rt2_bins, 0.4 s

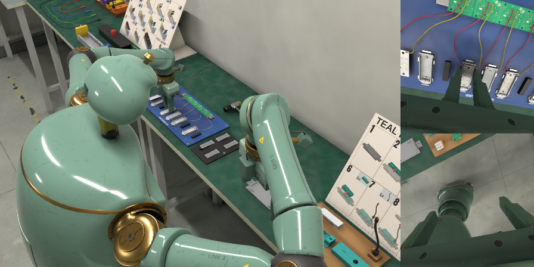R 345 -223 329, 0 0 -100, 0 -100 0, 110. L 413 567 29, 1 -1 -100, 18 -98 1, 20. Base. Camera -13 -796 1041, 29 72 -63, 91 -40 -4

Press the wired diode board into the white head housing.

0 128 128 128 128 128 128 0 128 129 131 128 128 128 195 128 128 128
